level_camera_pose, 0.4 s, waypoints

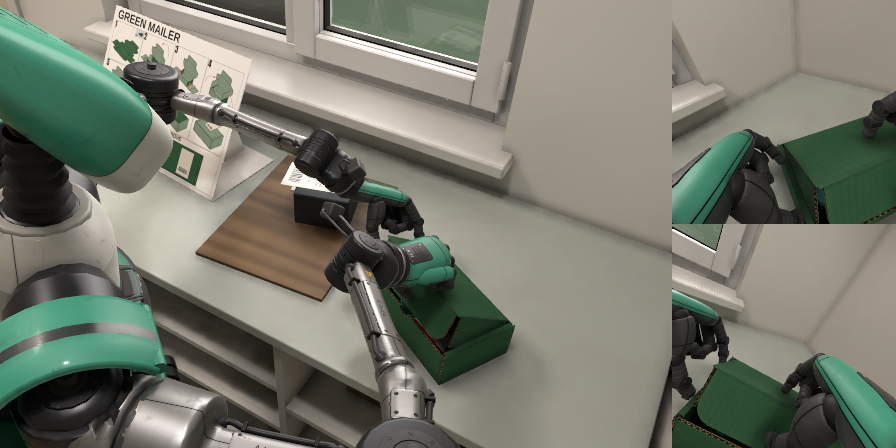R 146 715 683, 18 94 29, 85 -30 43, 32, tips 13 13 124, 15 77 125, 7 43 73, -10 40 66, -21 39 59. L 118 756 798, 23 86 -45, -89 0 -45, 37, tips 13 -12 125, 15 -85 125, 6 -43 74, -10 -40 66, -22 -39 60. Base. Camera 1618, 1 66 75, 100 -1 0
R537679421518594529585470543032t500500500i500500500m500500500r500500500l500500500 L529689450523586455411500455037t500500500i500500500m500500500r500500500l500500500 B500500500

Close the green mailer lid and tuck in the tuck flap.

R535684420538584538576448538017t504507500m499500501l500501499 L529691449522587455411499455002t503472494i502528496m500500497r500500497l501500497
